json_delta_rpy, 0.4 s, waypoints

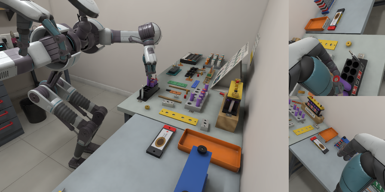R 341 -542 1161, 1 0 -100, 100 1 1, 119, tips 21 -14 152, 30 130 154, 6 130 155. L 584 -55 921, -1 11 -99, -50 86 10, 5, tips 21 -40 153, 24 -75 155, 9 -56 78. Base. Camera 733 -971 1296, -16 86 -49, 98 20 2

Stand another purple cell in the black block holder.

{"right": {"position": {"x": -0.1, "y": 0.1, "z": -0.2}, "thumb": {"thumb_x": 0.0, "thumb_y": 0.1, "thumb_z": 0.0}, "index": {"index_x": 0.0, "index_y": -0.1, "index_z": 0.0}}, "left": {"position": {"x": 0.0, "y": 0.4, "z": -2.9}, "rotation": {"roll": -1.8, "pitch": -0.2, "yaw": 0.0}, "grip": 0.00, "thumb": {"thumb_x": 1.4, "thumb_y": -13.2, "thumb_z": -3.2}, "index": {"index_x": 2.0, "index_y": 13.3, "index_z": -4.1}, "middle": {"middle_x": 0.0, "middle_y": 0.0, "middle_z": -0.1}}, "base": {"forward": 0.1, "left": 0.1, "turn_left": 0.0}}
